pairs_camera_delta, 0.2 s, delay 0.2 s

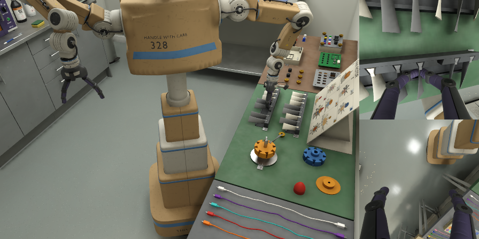R -378 -85 1163, 8 77 63, 99 -13 4, 126, tips 0 -74 146, 0 74 147. L 476 -74 1610, -2 89 46, -42 41 -81, 0, tips 0 9 145, 0 -7 146. Base. Camera 1809, -8 -77 -63

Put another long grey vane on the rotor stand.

R: position x=+0 y=+0 z=+0 | L: position x=+0 y=-5 z=-4 thumb thumb_x=+0 thumb_y=-23 thumb_z=-14 index index_x=+0 index_y=+34 index_z=-23 | base forward=+0 left=+0 turn_left=+0.0
